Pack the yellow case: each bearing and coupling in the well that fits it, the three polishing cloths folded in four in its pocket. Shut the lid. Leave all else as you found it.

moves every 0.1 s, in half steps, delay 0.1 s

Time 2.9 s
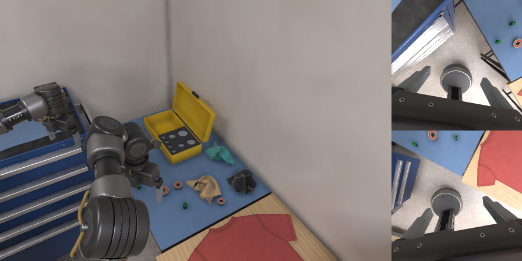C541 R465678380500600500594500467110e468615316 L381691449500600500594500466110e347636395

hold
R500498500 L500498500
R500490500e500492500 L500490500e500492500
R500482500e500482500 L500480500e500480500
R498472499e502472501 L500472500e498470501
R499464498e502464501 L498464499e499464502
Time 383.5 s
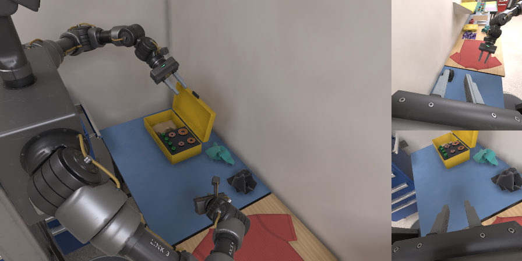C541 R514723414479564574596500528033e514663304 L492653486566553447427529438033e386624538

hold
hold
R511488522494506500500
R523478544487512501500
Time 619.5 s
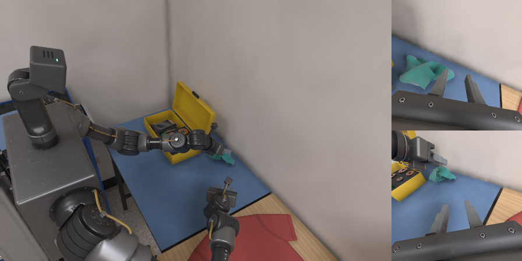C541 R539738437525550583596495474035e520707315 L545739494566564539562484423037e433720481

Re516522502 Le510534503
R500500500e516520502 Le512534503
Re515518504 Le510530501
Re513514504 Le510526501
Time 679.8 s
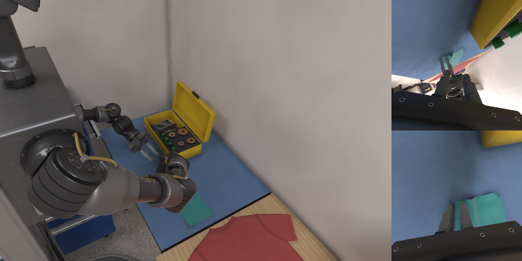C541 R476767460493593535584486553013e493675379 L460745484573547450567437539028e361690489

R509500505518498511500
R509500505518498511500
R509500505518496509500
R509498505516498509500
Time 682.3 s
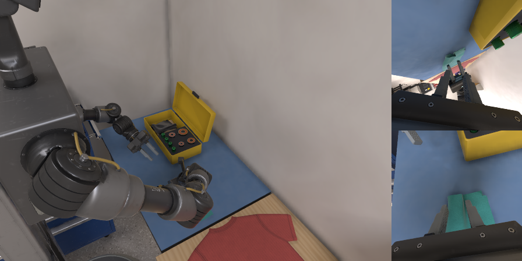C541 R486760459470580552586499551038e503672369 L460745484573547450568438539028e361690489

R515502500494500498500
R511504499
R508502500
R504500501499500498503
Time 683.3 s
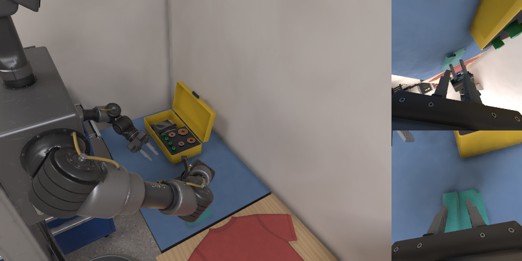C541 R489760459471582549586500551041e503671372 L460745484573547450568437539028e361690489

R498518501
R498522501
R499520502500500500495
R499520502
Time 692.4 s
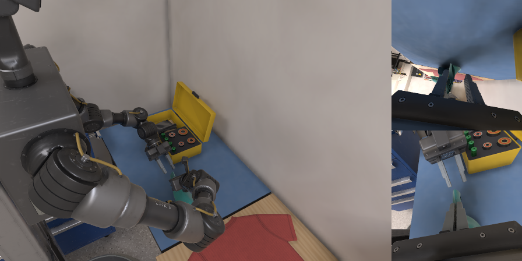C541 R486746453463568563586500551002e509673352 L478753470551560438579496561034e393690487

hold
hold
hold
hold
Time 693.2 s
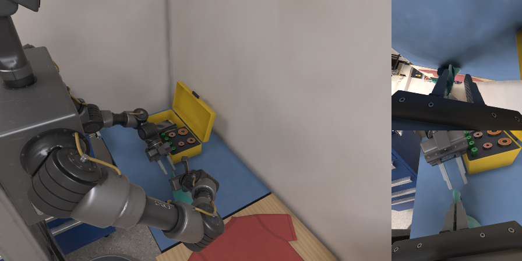C541 R485745453463568563586500551002e509673352 L479754468551560438579496561034e394691486

L514518479
L516516480
L516512480
L519508483502502499500
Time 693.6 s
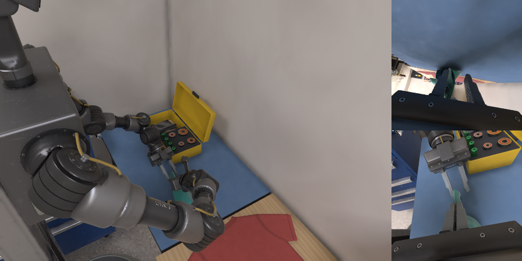C541 R485745453463568563586500551002e509673352 L482758464551560438579496561034e398691484

L522502487504504495500
L524496496502506492500
L522492504502506492500
L519490505502504492500
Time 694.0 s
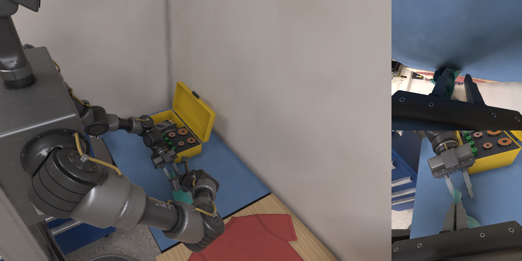C541 R485745452463568563586500551002e509673352 L487758462551559437581492559034e403689484

L515492504502504494500
L512494503502504494500
L506496502
hold
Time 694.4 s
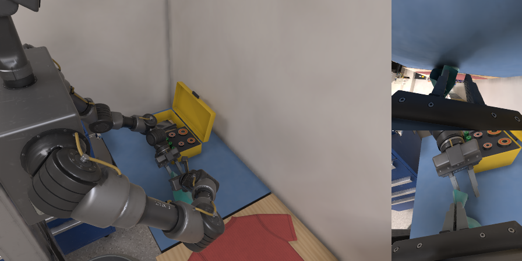C541 R485745453463568563586500551002e509673352 L489757463552558437582488556034e405688485

hold
hold
L504506501502502499500
L505512504505504495500
L510508503508508492500
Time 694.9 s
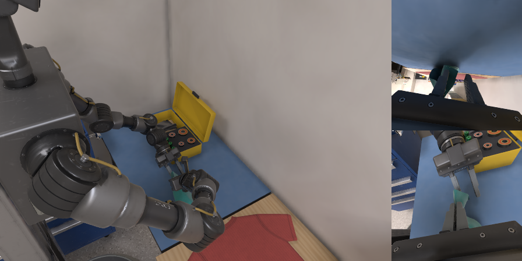C541 R485745453463568563586500551002e509673352 L490757463552558437582487556034e406688485

L508500502507510489497
L510492501508510486500
L508490502508510486500
L506488500506512485500
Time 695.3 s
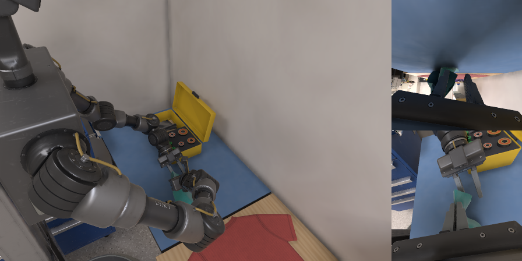C541 R486745453463568563586500551002e509673352 L492757464552558437584478550031e409686486

L506486500506512485500
L504488499506510485500
L501486498506510485500
L499488498506508487500
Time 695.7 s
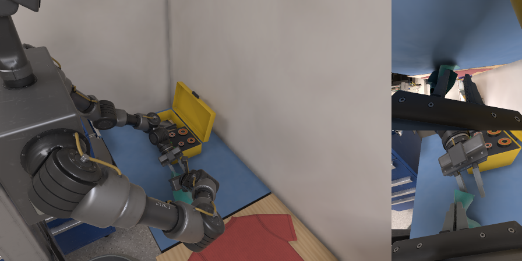C541 R486745453463568563586500551002e509673352 L493755464553555436585467542031e409685487

L499488496505508491500
L501492498504506493500
L501492498504504493500
L500496500501502496500
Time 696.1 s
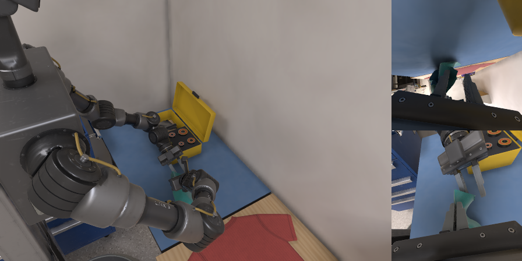C541 R485745453463568563586500551002e509673352 L493753463553554435584459535031e408686487

hold
hold
hold
hold
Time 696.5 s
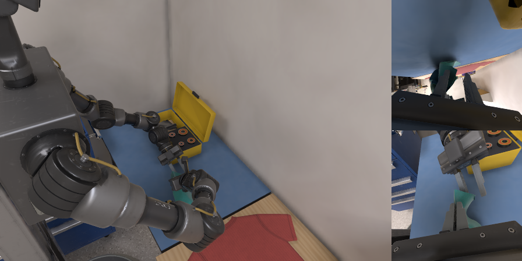C541 R485745453463568563586500551002e509673352 L493752463554553434584458534031e408686487

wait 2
L499498498501502496500
L497496495500506492500
L496496493501508488500
L498496493500510485500
L498496491500510485500
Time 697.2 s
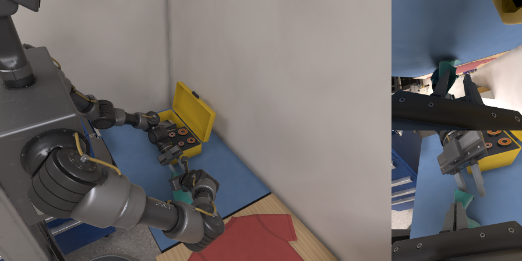C541 R485745453463568563586500551002e509673352 L493752463554551433583453532031e408686488

L498492491500510485497
L496492491500510485497
L496490493500510484500
L498488493500510485500
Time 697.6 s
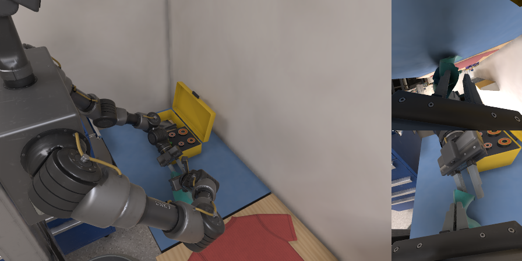C541 R485745453463568563586500551002e509673352 L492750461554544428579444525028e410684489

L500488494502508486500
L500490494501508488500
L498492493501506490500
L501492496500506492500
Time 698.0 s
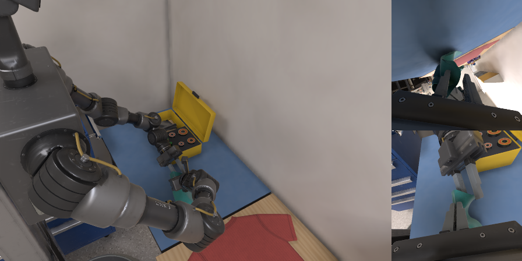C541 R485745453463568563586500551002e509673352 L492748459554540426574436520028e412683489

L499496496500504494500
L501496498499502496500
hold
hold
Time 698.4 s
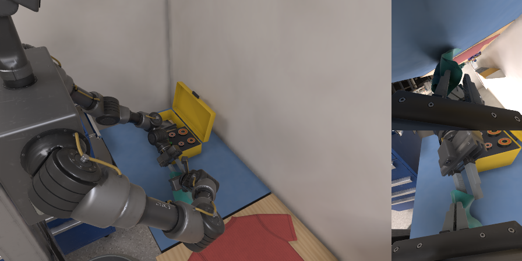C541 R485745453463568563586500551002e509673352 L492747459554537424572433518028e413682489

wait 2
L497498503
L496496505500500500497
L496496507
L496496505
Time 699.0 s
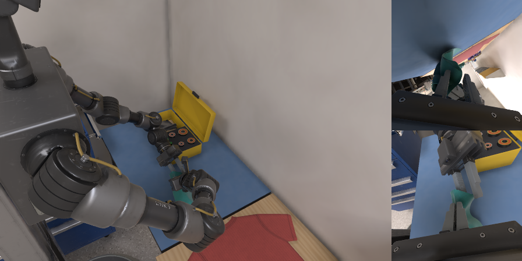C541 R485745453462568563586500551002e509673352 L491747459554537424572433518028e413682490

L496496505
L497498503
hold
hold
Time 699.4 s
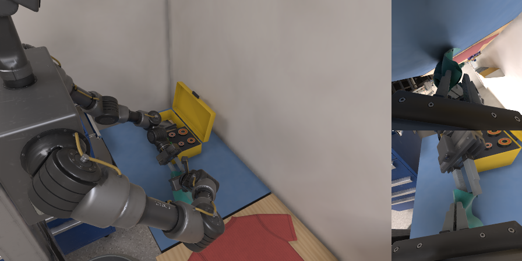C541 R485745453463568563586500551002e509673352 L491746461554537424572433518025e412682491

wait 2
L498500499498498506500
L496502499495496511500
L495504496493494517500
L495506495493494519500
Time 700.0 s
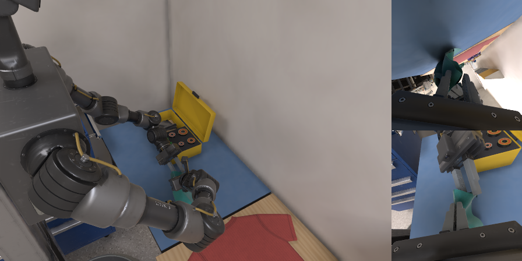C541 R485745453463568563586500551002e509673352 L490747461553538425575438521025e411683490

L493506494493494519500
L493506496491494518500
L495506496491492518500
L497506497493492519500
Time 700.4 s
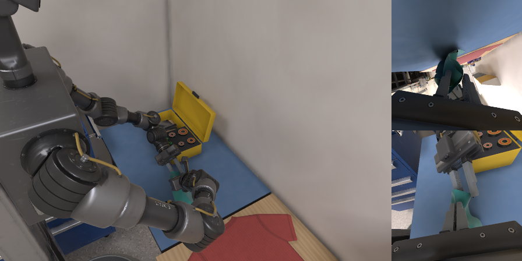C541 R486745452463568563586500551002e509673351 L489748460551541425582450528025e411683489

L495506496493494517500
L497504497494494515500
L497502497495496511500
L497502497497498510500
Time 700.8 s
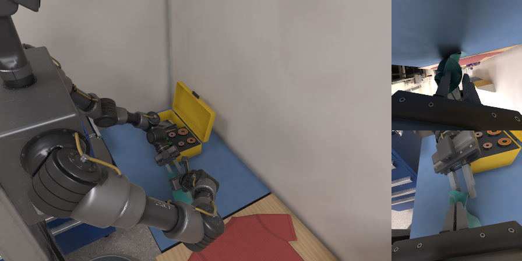C541 R486745453463568563586500551002e509673351 L488749459550543425585461534025e410684488

hold
hold
hold
L497500503497496503497
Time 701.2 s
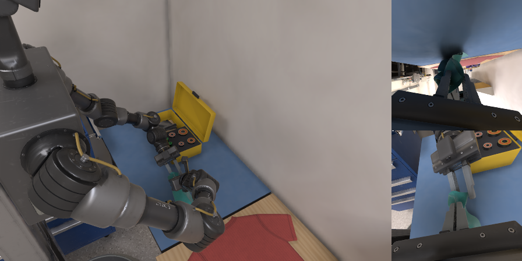C541 R485745453463568563586500551002e509673351 L488749459549544425586464535025e410684488

L495498505494494507500
L492498508493492511510
L493496511492490512504
L492498508492490512500
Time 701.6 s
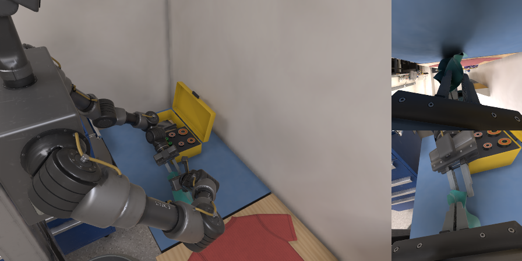C541 R485745453463568563586500551002e509673352 L487749460550544426587471541028e408685488

L495496505493490511500
L494498500493492511500e483506502
L496498501493492509500
L496498501494494507500
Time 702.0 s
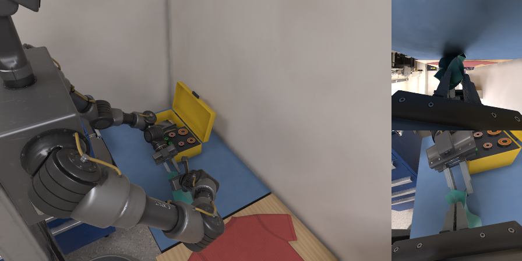C541 R485745453463568563586500551002e509673352 L486748461551544426586479547026e405686488

L496500501496496505500
L498500499497498503500
hold
hold
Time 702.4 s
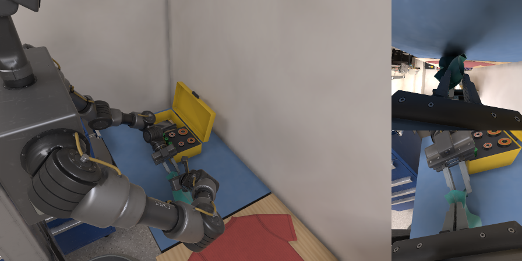C541 R485745453463568563586500551002e509673352 L485748461552544427585483550026e404687488

hold
L500498500503506497500
L501498498506512493503
L502498499507516491500
L503498497507516491500e533476522
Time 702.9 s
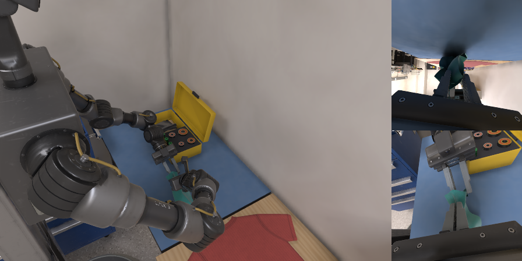C541 R485745453463568563586500551002e509673352 L485748461550544425586480546026e406686489

L503498497507518491500
L501498498508520492500e538470521
L502498499509520490500
L502500499509520490500e540468513
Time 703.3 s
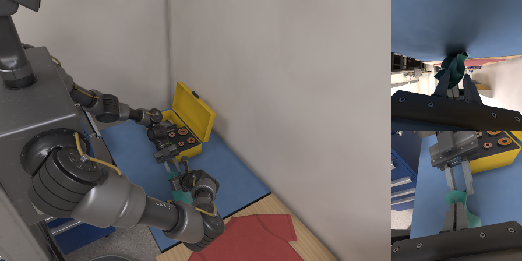C541 R485745453463568563586500551002e509673352 L486748460543545422590473534029e413680493

L504498495507520491500
L501498496507520491500e545468504
Re505494504 L504500495507518489500
L504500493507518489500e539474494
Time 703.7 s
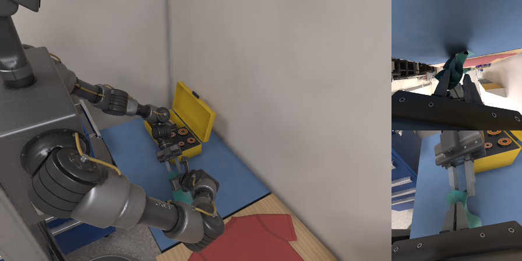C541 R485745453463568563586500551002e509673351 L486748460535546419592465520029e422673494

L507498491507518489500e542474489
L506500493508518492500e539478488
L506502493507516491500e533482486
L505500495506514493500e524486488
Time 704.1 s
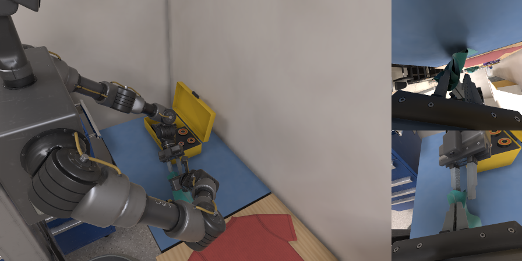C541 R485745453463568563586500551002e510672352 L488748458527549417590457504029e432668492

L501500496504512495500
L501500496503508497500
hold
hold
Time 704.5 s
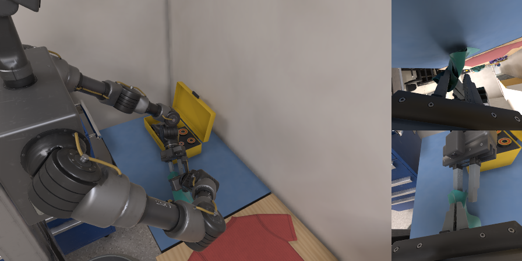C541 R485745453463568563586500551002e510672352 L488748458523550416589454497029e434666490

hold
hold
L498500499500500500497
L498502499500500500493
L496502499
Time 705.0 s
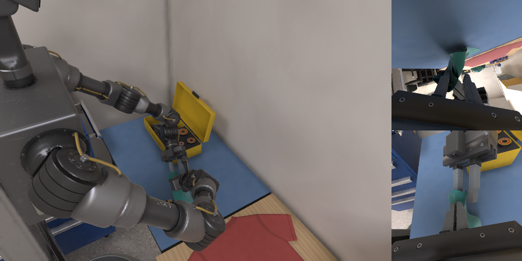C541 R486745453463568563586500551002e510672352 L488748458523550417589454497026e434666490

L496502499500500500496
hold
L498500501501500498496
L496500501
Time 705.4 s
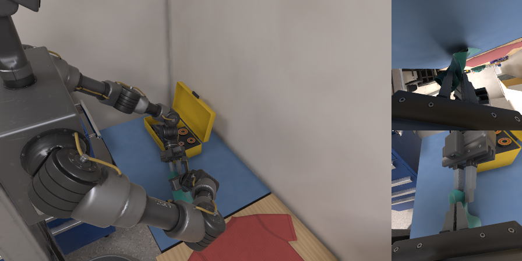C541 R485745453463568563586500551002e510672352 L488748457523550417589454497018e434667491

L496502501500500500496
L496502499
L498500499500500500497
L496502499
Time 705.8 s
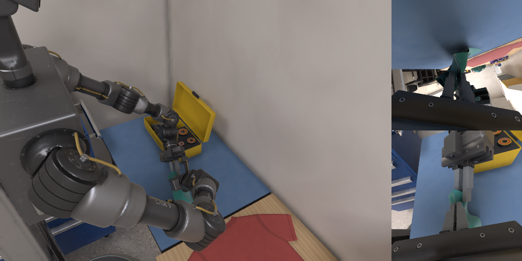C541 R485745453463568563586500551002e510672352 L487749457523550417589454497005e433667491

L496502501500500500495
hold
L498500501
L498500499
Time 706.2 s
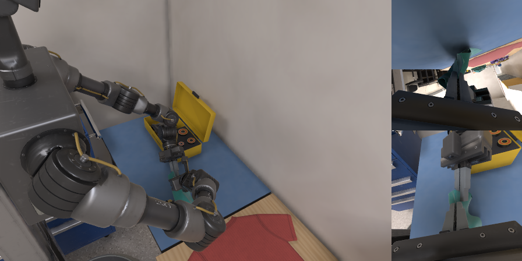C541 R485745453463568563586500551002e510672352 L486749458523550417588454497002e432667491

hold
hold
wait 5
R498500499500500500510
R495500496500500500514
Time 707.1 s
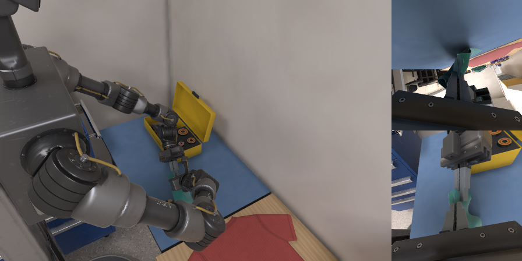C541 R485745453463568563586500551002e510672352 L486749458523550417589454497002e432668491

R493500496
R493498496
hold
hold
